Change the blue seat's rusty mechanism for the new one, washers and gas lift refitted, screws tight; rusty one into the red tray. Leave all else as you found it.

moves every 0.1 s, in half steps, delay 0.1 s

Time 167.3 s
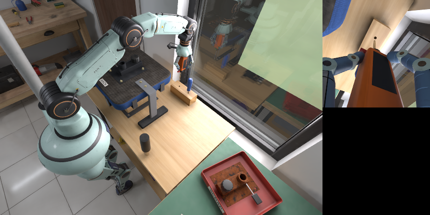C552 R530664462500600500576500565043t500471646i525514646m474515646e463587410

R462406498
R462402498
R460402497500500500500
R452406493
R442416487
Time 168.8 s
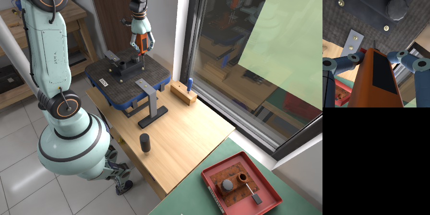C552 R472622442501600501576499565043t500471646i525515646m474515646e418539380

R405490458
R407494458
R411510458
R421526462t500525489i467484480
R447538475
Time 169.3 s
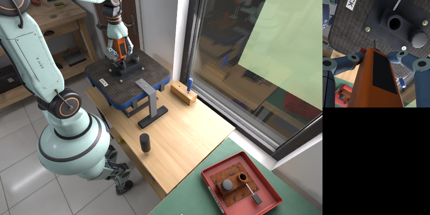C552 R447623430501600501576498565043t500471646i525515646m474515646e402534362

R476538488
R493524498
Ri467484481m535482479
hold
hold
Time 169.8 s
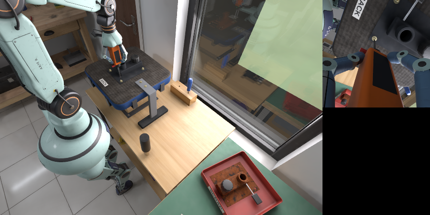C552 R441629428501600501576499565043t500471646i525515646m473515646e400534359

R500504500
R499510498
R499512498
R500510500
R500508500
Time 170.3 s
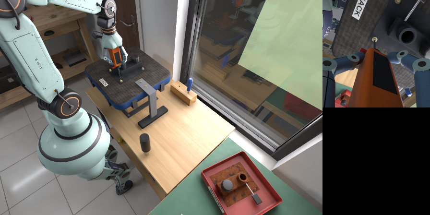C552 R441632428501600501576499565043t500471646i525515646m473515646e400534359

R500506500
R500508500
hold
hold
R499510498m535483479
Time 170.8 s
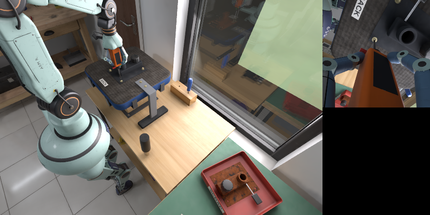C552 R441632428501600501576499565043t500471646i525515646m474515646e401534360

R499514498
R500514500
R500516500
Ri469481481m533481481
R500516500
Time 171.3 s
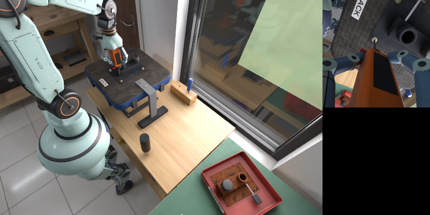C552 R441633428501600501576499565043t500471645i525515646m474515646e401534360

hold
hold
hold
R498516501
hold
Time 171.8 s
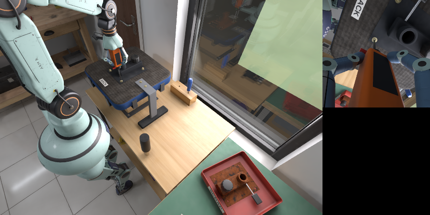C552 R441633428501600501576499565043t500471645i525514646m474515646e401534360

hold
R500516500
hold
hold
hold
